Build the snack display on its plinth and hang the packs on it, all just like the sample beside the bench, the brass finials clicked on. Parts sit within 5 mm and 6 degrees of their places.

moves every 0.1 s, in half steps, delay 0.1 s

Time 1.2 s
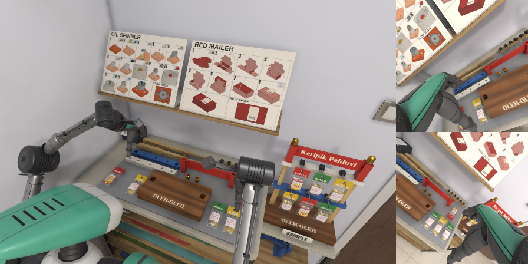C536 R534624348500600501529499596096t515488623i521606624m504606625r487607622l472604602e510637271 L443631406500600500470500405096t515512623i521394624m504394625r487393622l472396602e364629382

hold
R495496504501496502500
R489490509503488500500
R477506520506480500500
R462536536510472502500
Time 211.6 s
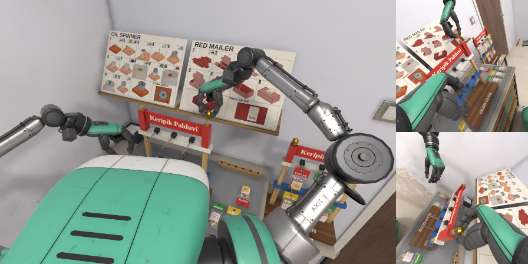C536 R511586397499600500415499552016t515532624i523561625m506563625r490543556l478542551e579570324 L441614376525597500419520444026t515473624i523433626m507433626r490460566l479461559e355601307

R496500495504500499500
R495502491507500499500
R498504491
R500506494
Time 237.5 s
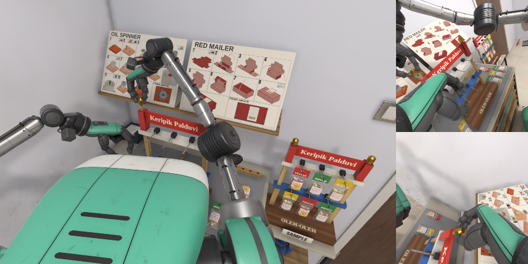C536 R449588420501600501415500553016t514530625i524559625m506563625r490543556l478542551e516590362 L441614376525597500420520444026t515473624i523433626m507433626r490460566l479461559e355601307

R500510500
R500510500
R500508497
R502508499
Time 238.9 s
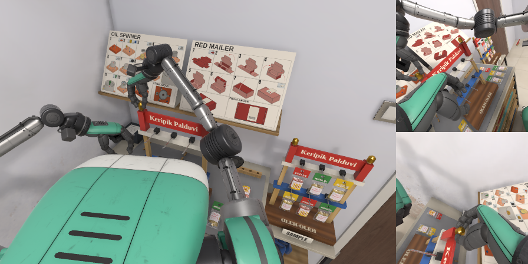C536 R448593420501600500415501553015t515531625i524559625m506563625r490543556l478542551e518594364 L441614377525597500420520444026t515473624i523433626m507433626r490460566l479461559e355601307

Rt499499500
Rt500498500i500502500m500502500
Rt500498500i500503500m500503500
Rt500496500i500507500m500505500r500499502l500499501
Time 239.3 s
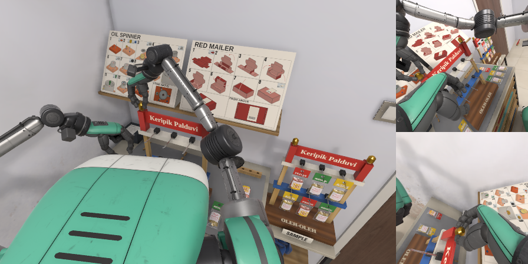C536 R448593420501600500415501553019t514528625i524560625m506565625r490543556l478542551e519595364 L441614376525597500420520444026t515473624i523433626m507433626r490460566l479461559e355601307

Ri500507500r500497503l500500503
Rm500501500r500498506l501498505
Rt501500500r500499504l501499503
R500496500l501498504
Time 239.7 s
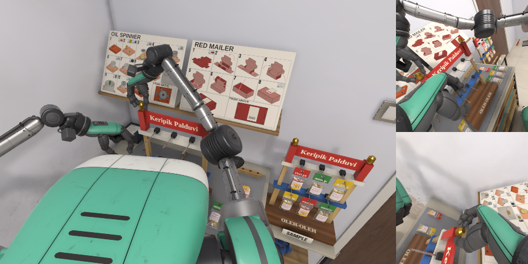C536 R448593420501600500415501553028t514525625i524568625m506569625r490540559l478541554e519595364 L441614377525597500420520444026t515473624i523433626m507433626r490460566l479461559e355601307

R501486502r500501504
R501476502500500503500r500500504l501499503
R500470503l500500502
R500472503r500500502
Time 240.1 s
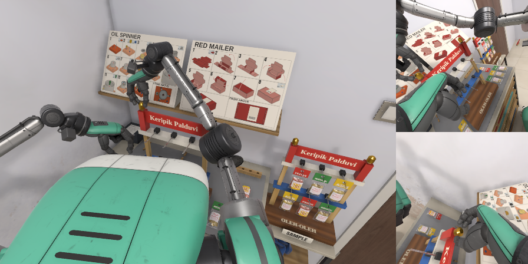C536 R448590420501600500415501553028t515525625i524568625m506568625r490540564l479539558e517593363 L441614377525597500420520444026t515473624i523433626m507433626r490460566l479461559e355601307

R500482500
hold
hold
Rt500504500i500498500m501497500
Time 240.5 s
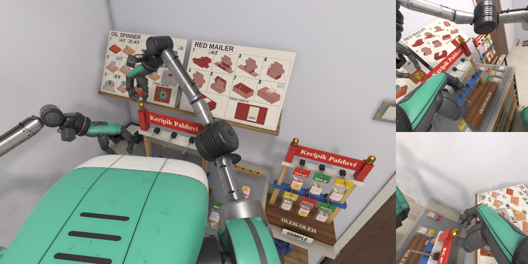C536 R448586421500600500415500553028t515525625i524568625m506568625r490540566l478539559e515589361 L441614376525597500420520444026t515473624i523433626m507433626r490460566l479461559e355601307

Rt500507500i500492500m501492500
Ri500490500m500495500
Rt500506500i499495500m500495500
Rt500502499m500499500
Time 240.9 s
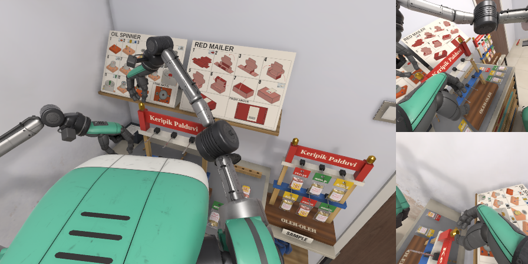C536 R448586421500600500415500553016t515531625i524562625m507562625r490540566l478539559e515589361 L441614377525597500420520444026t515473624i523433626m507433626r490460566l479461559e355601307

R500498500t500506498i499498499m500496499r500500499l500500499
Rt500502500i500498500m500498500r499500500l501500500
Rt500502500i500499500m500499500
Rt500505498i500498499m500498499r500500499l500500499
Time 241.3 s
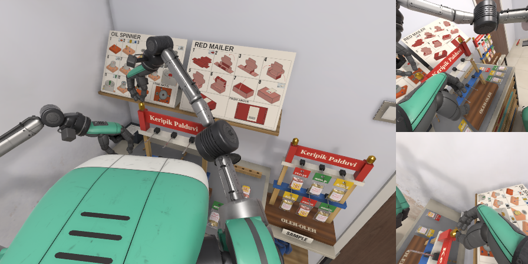C536 R448586421500600500415500553008t515536624i523559625m506559625r490540565l479539559e515589361 L441614377525597500420520444026t515473624i523433626m507433626r490460566l479461559e355601307

Rt499500500i500499500m500499500r500500501l500500501
Rt500502500i500499500m500498500r501500500l500501500
Rt501505499i500497500m500497499r500500498l500501498
Rt501511497i499495499m499495498r500500497l501500497
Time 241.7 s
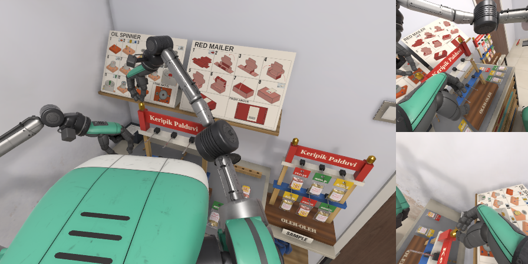C536 R448586421500600500415500553004t515538624i523557625m506557625r490540566l479539559e515589361 L441614377525597500420520444026t515473624i523433626m507433626r490460566l479461559e355601307

Rt500497501i500501501m500501501r500500501l500499501
Rr500500502l500500502
Rl500500502
R500504500500500503500m500501500
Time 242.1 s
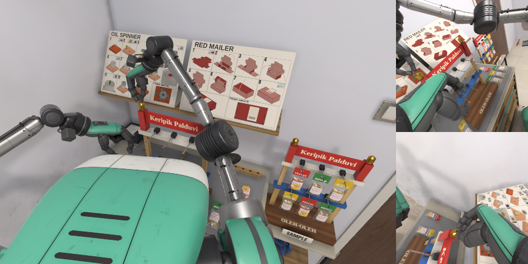C536 R448586421500600500415500553004t515538624i523557626m506557625r490540566l478539559e515589361 L441614377525597500420520444026t515473624i523433626m507433626r490460566l479461559e355601307

R501510502
R501512502t500499500
R501512502
R500514500
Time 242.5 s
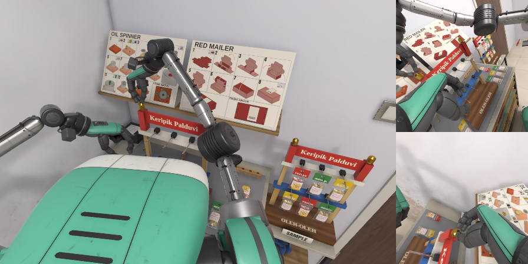C536 R448588421499600500415499553006t515536624i523558626m506558625r490540566l479539559e516591363 L441614377525597500420520444026t515473624i523433626m507433626r490460566l479461559e355601307

R499514498
R500516500
R501522502
R501526504
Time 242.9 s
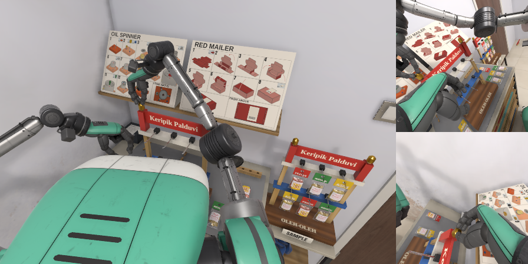C536 R448589420498600501415498553007t515536624i523558626m506558625r490540566l479539559e518593364 L441614376525597500420520444026t515473624i523433626m507433626r490460566l479461559e355601307

R500530506
R500534506m500499501
R501536507t500501500i500498499m500501501
R501538510t500507498i500495498m500498500r500500499l500500499
